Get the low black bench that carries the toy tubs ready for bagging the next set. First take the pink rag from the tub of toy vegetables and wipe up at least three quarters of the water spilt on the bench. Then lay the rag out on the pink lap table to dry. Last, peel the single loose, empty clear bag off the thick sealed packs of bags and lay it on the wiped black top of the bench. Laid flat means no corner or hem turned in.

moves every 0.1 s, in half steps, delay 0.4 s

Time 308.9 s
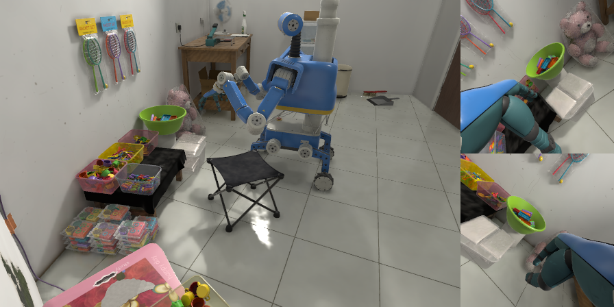C529 R494651728492600503405491530010t515530624i515564625m506544574e563651775 L473644659501600500594500467096t515512623i521394624m504394625e542642595

hold
hold
hold
hold
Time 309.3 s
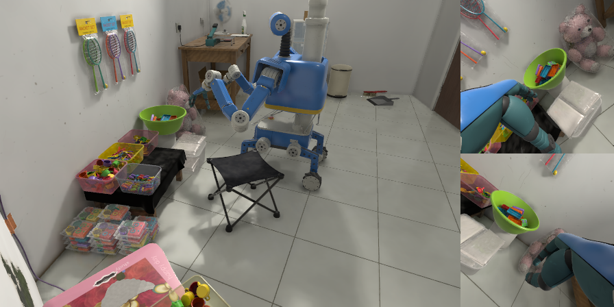C529 R483651737492600503407492535010t515530624i515564625m506544574e553652782 L459644669501600500593499462096t515512623i521394624m504394625e520642603

hold
hold
Lm500502500
Li498500500m500519499
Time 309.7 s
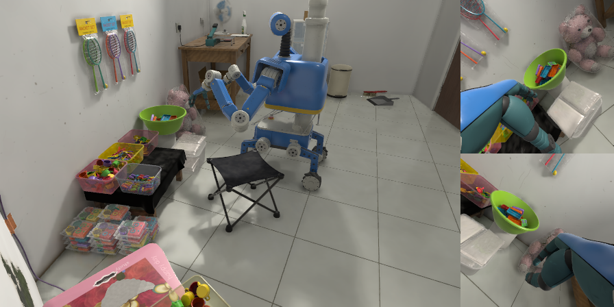C529 R484651737492600503407491535010t515530624i515564625m506544574e553651781 L460644669500600500593500462096t515512623i521394624m504394625e521642603

Li496500500m500544485
Li495500500m501555462
Lm502542456
Li498500500m502518468
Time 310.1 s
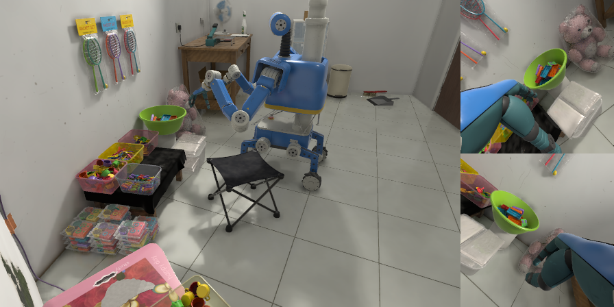C529 R484651737492600503407491534010t515530624i515564625m506544574e553651781 L460644669500600500593500462096t515512623i521394624m504395625e521642603

hold
Lm500501494
Lt500499500i499501500m500500496
R507496511 L502508508501500503500t500489501i499511501
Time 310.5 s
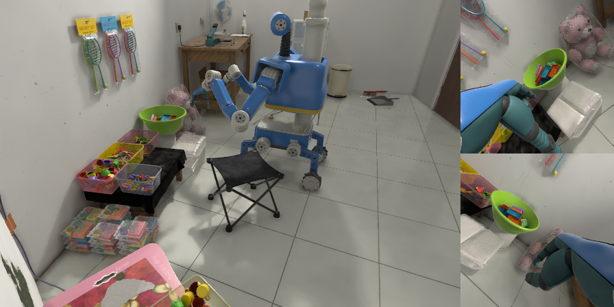C529 R484651737492600503407491534010t515530624i515564625m506544574e553651781 L460644669500600500593500462072t515512623i516396624m505455586e521642603

R514496530 L502524520503498507500t500486501m500500498
R527496555498500499500 L503546537503496511500t500485501i500514501
R537494577499502497500 L503566552504494517500t500494501i500504501
R544492588498502496500 L503580563506492520500t500488501i501514501m500500498
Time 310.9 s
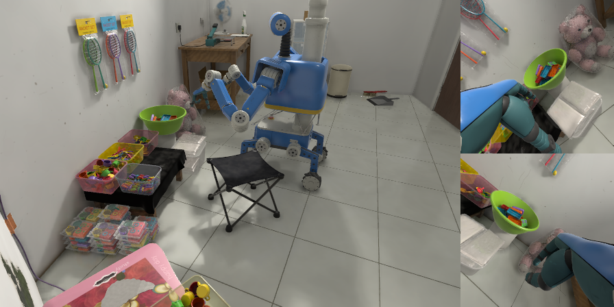C529 R484650737492600503407491534010t515530624i515564625m506544574e553651781 L460644669500600500593500463070t515511623i515396624m506456575e521642603

R548492598498502496500 L504588569508492521500t500495500i500504500m501500500
R548494601 L503590570508492521500t500498499i500501499m500500501
R548492601500500496500 L503590568508492521500i500499499m500500501
R549492599500502496500e567496556 L503592568508492521500t500486499i501516499m500500498
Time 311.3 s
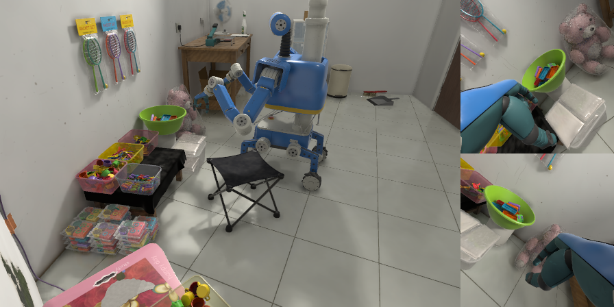C529 R489650749493600503407492535010t515530624i515564625m506544574e558653788 L459655677492600502593508465048t515496625i515409626m506456574e525647606

R550492602499502494500 L503592568508492521500t500498500i500502500m500500499
R550494602 L500596564506494520500t500502500i500497500m500500501
R547492599498500496500 L496598552504494517500m500500501
R547494595500502496500e576480545 L491600537503496511500
